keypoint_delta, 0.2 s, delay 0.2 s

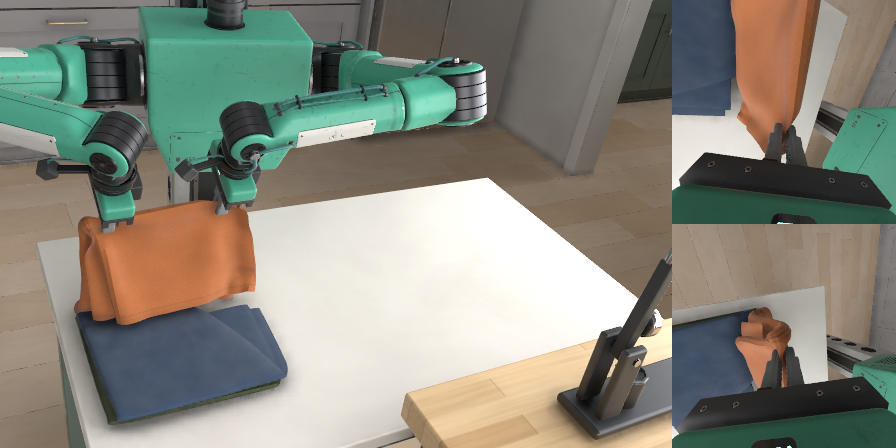R -296 674 1020, -20 90 39, -41 -44 80, 8. L -122 673 1110, -21 89 40, -40 -45 80, 7. Base. Camera 885, 6 53 85, 99 -12 0

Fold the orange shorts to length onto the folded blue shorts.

R501504499505504490508510484 L501504499509510484506503490 B500500500
